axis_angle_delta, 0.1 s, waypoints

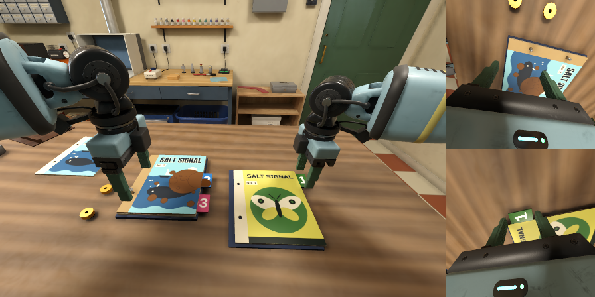R 565 -270 28, 0 0 -100, -99 16 0, 57. L 545 135 85, 0 1 -100, 99 -16 0, 86. Base. Head -7 34. Camera 243 -12 350, 82 -11 -56, -13 -99 0

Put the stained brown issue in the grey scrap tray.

right position: -0.1 -1.6 4.9; rotation: 0.98 -0.20 0.00 0.5
left position: 2.5 -8.8 -1.6; rotation: -1.00 -0.04 0.06 0.8; gripper: 6.0
base: 0.1 0.0 0.0
